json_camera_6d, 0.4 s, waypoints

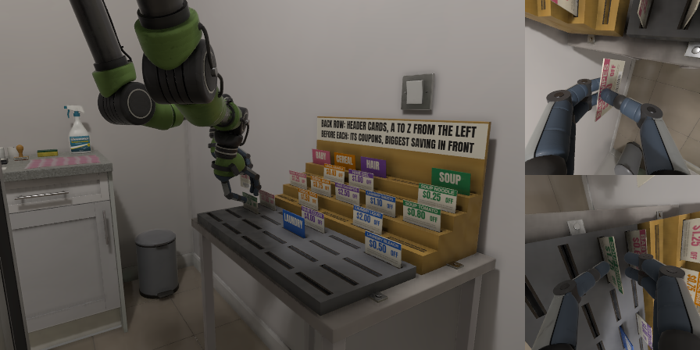R -47 60 1021, 40 74 55, 77 -59 24, 20, tips 0 -12 146, 12 25 147, -12 25 146. L -67 -3 1171, 54 78 30, -67 62 -40, 0, tips 0 -7 136, 12 -18 147, -12 -18 147. Base. Camera 305, -1 -98 -20
{"right": {"position": [-0.047, 0.060, 1.021], "rotation": [-0.502, -0.326, 0.801, 0.768, -0.593, 0.240], "gripper": 0.020, "thumb": [0.000, -0.012, 0.146], "index": [0.012, 0.025, 0.147], "middle": [-0.012, 0.025, 0.146]}, "left": {"position": [-0.067, -0.003, 1.171], "rotation": [0.501, -0.013, -0.865, -0.674, 0.621, -0.399], "gripper": 0.000, "thumb": [0.000, -0.007, 0.136], "index": [0.012, -0.018, 0.147], "middle": [-0.012, -0.018, 0.147]}, "base": [0.000, 0.000, 0.000]}

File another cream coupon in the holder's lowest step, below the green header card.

{"right": {"position": [-0.048, 0.072, 1.023], "rotation": [-0.504, -0.330, 0.798, 0.769, -0.592, 0.241], "gripper": 0.021, "thumb": [0.000, -0.013, 0.146], "index": [0.012, 0.025, 0.147], "middle": [-0.012, 0.025, 0.146]}, "left": {"position": [-0.066, -0.003, 1.171], "rotation": [0.500, -0.014, -0.866, -0.674, 0.621, -0.400], "gripper": 0.000, "thumb": [0.000, -0.007, 0.137], "index": [0.012, -0.014, 0.145], "middle": [-0.012, -0.015, 0.146]}, "base": [0.000, 0.000, 0.000]}
